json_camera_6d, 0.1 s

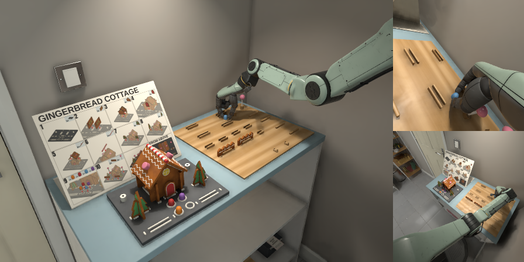R 135 -76 1320, 0 86 51, -90 -22 38, 5, tips 19 38 149, 21 73 151, 8 53 89, -13 49 79. Camera 631, -4 -87 -50
{"arm": {"position": [0.135, -0.076, 1.320], "rotation": [-0.438, 0.464, -0.770, -0.899, -0.223, 0.377], "gripper": 0.005, "thumb": [0.019, 0.038, 0.149], "index": [0.021, 0.073, 0.151], "middle": [0.008, 0.053, 0.089], "ring": [-0.013, 0.049, 0.079]}}

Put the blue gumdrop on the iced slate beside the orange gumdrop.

{"arm": {"position": [0.135, -0.076, 1.320], "rotation": [-0.438, 0.464, -0.770, -0.899, -0.223, 0.377], "gripper": 0.000, "thumb": [0.019, 0.042, 0.149], "index": [0.022, 0.069, 0.150], "middle": [0.008, 0.052, 0.089], "ring": [-0.014, 0.049, 0.079]}}
